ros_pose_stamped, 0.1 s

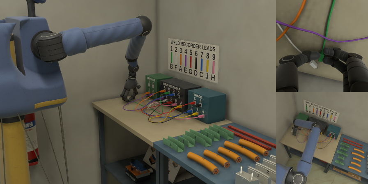R 778 193 6, -4 21 -98, -97 -24 -1, 6, tips 0 -17 158, 15 12 160, -15 13 160. Base. Camera -502 -1916 739, 52 81 -26, 84 -55 -2
pose: {position: {x: 0.7779, y: 0.1934, z: 0.0061}, orientation: {x: -0.783, y: 0.613, z: 0.083, w: 0.071}}
gripper: {position: 0.0065}
thumb: {thumb_x: 0.0000, thumb_y: -0.0168, thumb_z: 0.1582}
index: {index_x: 0.0152, index_y: 0.0118, index_z: 0.1597}
middle: {middle_x: -0.0152, middle_y: 0.0126, middle_z: 0.1601}
base: {forward: 0.0000, left: 0.0000, turn_left: 0.000}

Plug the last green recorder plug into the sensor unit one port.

pose: {position: {x: 0.7779, y: 0.1935, z: 0.0060}, orientation: {x: -0.783, y: 0.613, z: 0.083, w: 0.071}}
gripper: {position: 0.0000}
thumb: {thumb_x: 0.0000, thumb_y: 0.0006, thumb_z: 0.1485}
index: {index_x: 0.0152, index_y: -0.0012, index_z: 0.1522}
middle: {middle_x: -0.0152, middle_y: -0.0019, middle_z: 0.1524}
base: {forward: 0.0000, left: -0.0001, turn_left: 0.000}
